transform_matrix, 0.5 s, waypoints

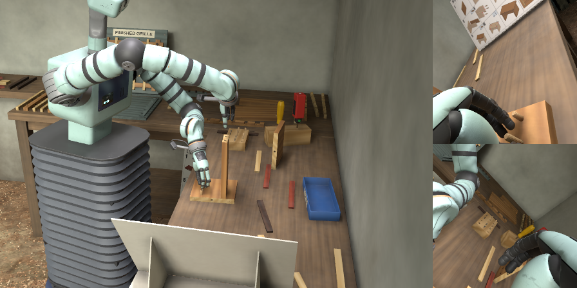R 538 17 283, -2 12 -99, -17 98 12, 45, tips 13 10 104, 18 68 106, 4 67 105. L 459 -17 44, 6 -5 -100, -76 64 -8, 17, tips 12 -25 105, 17 -54 105, 3 -55 105. Base. Camera 1110 -1414 893, -36 84 -41, 92 40 2
right matrix: -0.985 -0.170 -0.019 0.538 -0.171 0.978 0.120 0.017 -0.001 0.121 -0.993 0.283; gripper: 0.045; thumb: 0.013 0.010 0.104; index: 0.018 0.068 0.106; middle: 0.004 0.067 0.105
left matrix: -0.643 -0.764 0.058 0.459 -0.766 0.641 -0.049 -0.017 0.000 -0.076 -0.997 0.044; gripper: 0.017; thumb: 0.012 -0.025 0.105; index: 0.017 -0.054 0.105; middle: 0.003 -0.055 0.105
base: 0.000 0.000 0.000

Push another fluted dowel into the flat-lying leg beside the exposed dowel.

right gripper: 0.044; middle: 0.004 0.068 0.105
left matrix: -0.643 -0.764 0.058 0.465 -0.766 0.641 -0.049 -0.020 0.000 -0.076 -0.997 0.064; gripper: 0.018; thumb: 0.013 -0.025 0.105; index: 0.018 -0.054 0.105
